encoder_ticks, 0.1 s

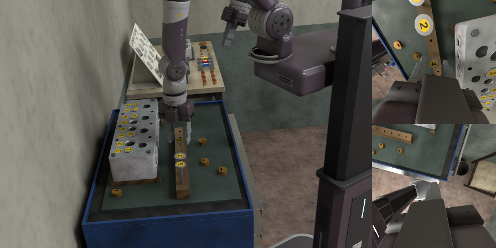R joints -43 18 23 100 38 27 -77, 343 160 272, 2 40 -92, 100 -4 0, 0. L joints 86 34 24 113 -3 9 48, 82 511 119, -1 1 -100, 76 65 0, 42. Torso joints 954. Base. Camera -854 950 736, 78 -39 -48, -48 -87 -8
1561,2258,2305,3180,2476,2358,1176,0,3024,2431,2322,3334,2014,2147,2594,42,954,0,0,2048

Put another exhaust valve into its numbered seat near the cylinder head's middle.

1561,2259,2305,3180,2475,2358,1176,0,3024,2432,2321,3332,2014,2149,2595,2,954,0,0,2048
